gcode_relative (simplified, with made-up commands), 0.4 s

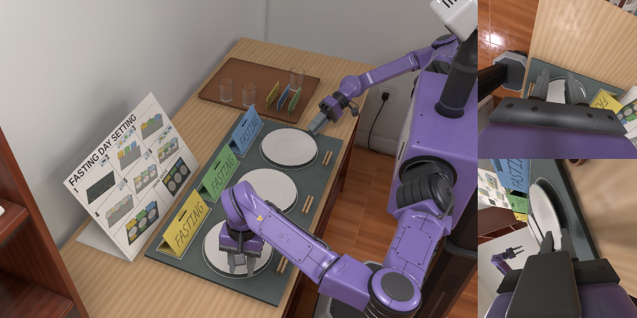R 409 -245 49, 47 72 -52, -28 -44 -86, 18. L 426 448 164, -4 10 -99, 99 11 -3, 32. Base. Camera 228 1014 1094, 25 -68 -69, -94 -34 0

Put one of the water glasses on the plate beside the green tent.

T1 G91 G1 X64.2 Y-29.0 Z27.3 A-17.7 B0.7 C-5.9 S57.8
